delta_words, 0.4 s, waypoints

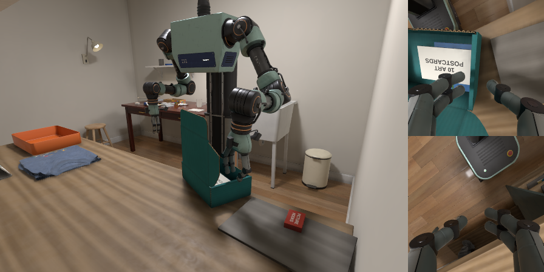R -289 330 1223, 0 100 0, 39 0 -92, 26, tips 0 -22 145, 12 21 147, -12 21 147. L 92 320 636, -7 99 15, 47 16 -87, 32, tips 0 25 145, 12 -25 146, -12 -24 147. Base. Camera 1230, -1 29 96, 100 2 0

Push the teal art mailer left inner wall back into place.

R right 0 open 1t500499501i500500500m500500500 L left 9 down 45 away 7 cw 1 tipleft 1 open 2t500501500i500499500m500499500 B500500500
